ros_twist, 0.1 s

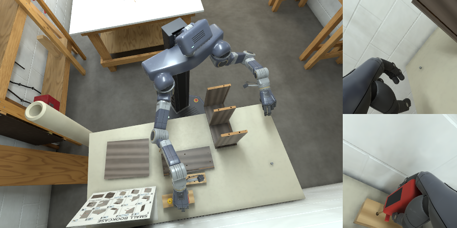R 669 -453 989, 4 3 -100, 86 -51 2, 35, tips 10 23 123, 22 72 125, 5 74 125, -12 64 121, -27 68 109. L 520 258 957, 51 0 -86, -74 51 -44, 40, tips 15 -19 124, 23 -74 125, 6 -74 125, -10 -40 66, -21 -39 60. Base. Camera 643 -423 2031, -38 15 -91, 53 85 -8

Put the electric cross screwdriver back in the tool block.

right_twist: {linear: {x: 0.000, y: 0.000, z: 0.000}, angular: {x: 0.00, y: 0.00, z: 0.00}}
right_gripper: {position: 0.020}
right_thumb: {thumb_x: 0.000, thumb_y: 0.000, thumb_z: 0.000}
right_index: {index_x: 0.000, index_y: 0.000, index_z: 0.000}
right_middle: {middle_x: 0.000, middle_y: 0.000, middle_z: 0.000}
right_ring: {ring_x: 0.000, ring_y: 0.000, ring_z: 0.000}
right_little: {little_x: 0.000, little_y: 0.000, little_z: 0.000}
left_twist: {linear: {x: 0.000, y: 0.000, z: 0.000}, angular: {x: 0.00, y: 0.00, z: 0.00}}
left_gripper: {position: 0.039}
left_thumb: {thumb_x: 0.000, thumb_y: 0.000, thumb_z: 0.000}
left_index: {index_x: 0.000, index_y: 0.000, index_z: 0.000}
left_middle: {middle_x: 0.000, middle_y: 0.000, middle_z: 0.000}
left_ring: {ring_x: 0.000, ring_y: 0.000, ring_z: 0.000}
left_little: {little_x: 0.000, little_y: 0.000, little_z: 0.000}
cmd_vel: {linear: {x: 0.000, y: 0.000}, angular: {z: 0.00}}
